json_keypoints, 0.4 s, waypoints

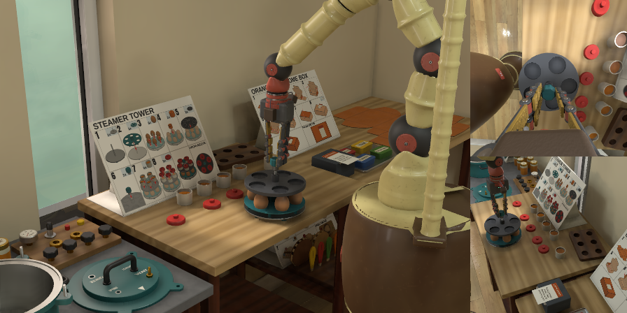R 423 -106 171, 0 1 -100, 93 -37 0, 30. Base. Camera 76 1824 928, 22 -91 -36, -97 -24 0
{"arm": {"points": [422.5, -106.3, 291.3, 399.4, -96.2, 171.3, 445.9, -114.9, 171.2]}, "base": [0.0, 0.0, 0.000]}

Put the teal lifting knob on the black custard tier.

{"arm": {"points": [422.9, -107.1, 289.2, 402.4, -98.1, 169.2, 443.7, -114.7, 169.2]}, "base": [0.0, -0.1, 0.000]}
